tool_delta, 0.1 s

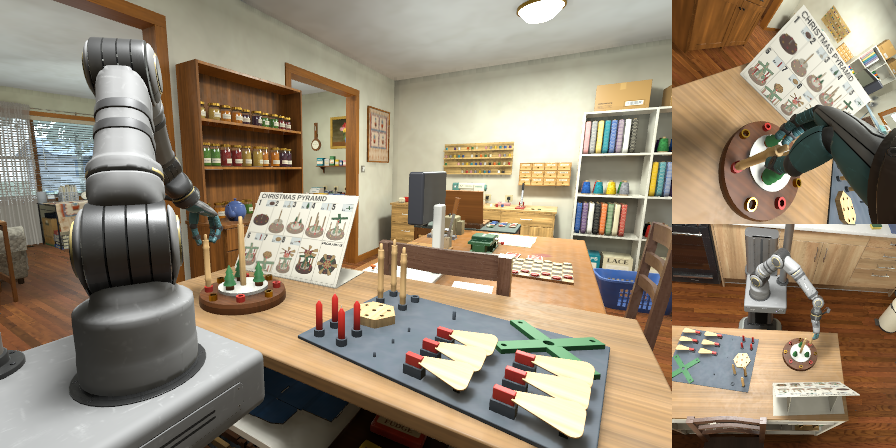R -344 182 888, 1 100 1, 56 -2 83, 26, tips 13 20 105, 20 59 106, 5 59 106. Base. Camera 1190, 0 16 99, 100 0 0

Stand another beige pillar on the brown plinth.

R496502442500500500503t500500500i500502500m500502500 B500500500
